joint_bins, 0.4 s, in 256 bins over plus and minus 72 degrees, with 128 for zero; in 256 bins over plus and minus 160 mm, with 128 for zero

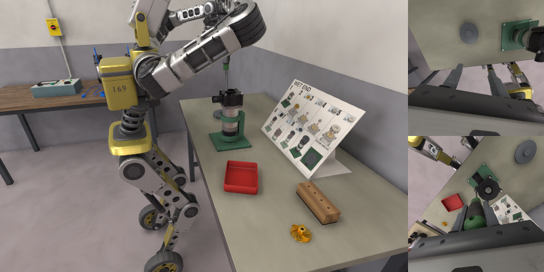R joints 123 29 -84 103 -56 104 -63, 344 -79 400, 0 -1 -100, 61 79 0, 33. L joints 130 48 -104 104 120 -99 28, 392 210 367, 0 0 -100, -45 -89 0, 58. Torso joints 370. Base. Camera -27 -910 565, 27 83 -49, 95 -32 -2

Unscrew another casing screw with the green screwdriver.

137 125 122 121 134 128 143 53 128 128 128 128 128 128 128 135 128 128 128 128
